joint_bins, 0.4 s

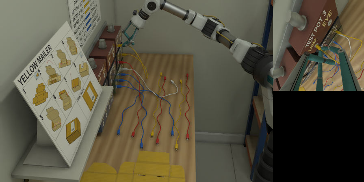R joints 120 90 -86 71 -101 78 2, 560 -742 275, 56 -23 -80, -73 31 -61, 41, tips 0 53 154, 10 13 200, -4 11 197. Torso joints 259. Base. Camera 891 946 1038, -20 -82 -53, -97 25 -3

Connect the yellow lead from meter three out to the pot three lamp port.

126 140 129 146 128 128 134 56 128 128 128 127 129 129 128 130 129 128 128 128 128
